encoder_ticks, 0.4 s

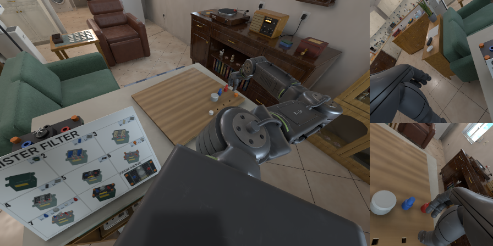R joints 110 134 -106 84 72 -50 9, 135 -756 929, 0 1 -100, 58 -81 -1, 32, tips 13 17 104, 20 61 106, 5 61 105, -8 33 56, -18 33 50. L joints -19 136 37 104 109 -59 44, 514 242 1244, 0 0 -100, -100 0 0, 81, tips 13 10 103, 18 -89 104, 3 -90 105, -11 -90 102, -24 -88 86. Torso joints 741. Base. Head -63 52. Camera 85 -69 1404, 28 -55 -78, -89 -45 0
3297,3569,840,3001,2867,1474,2147,32,13,17,104,20,61,106,5,61,105,-8,33,56,-18,33,50,1826,3591,2474,3236,3286,1374,2546,81,13,10,103,18,-89,104,3,-90,105,-11,-90,102,-24,-88,86,741,0,0,2048,1330,2635

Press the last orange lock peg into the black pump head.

3317,3543,837,2877,2882,1491,2107,32,13,17,104,20,61,106,5,62,105,-8,33,56,-18,33,50,1826,3591,2474,3235,3286,1373,2546,81,13,10,103,18,-89,104,3,-90,105,-11,-90,102,-24,-88,86,740,0,0,2048,1331,2635
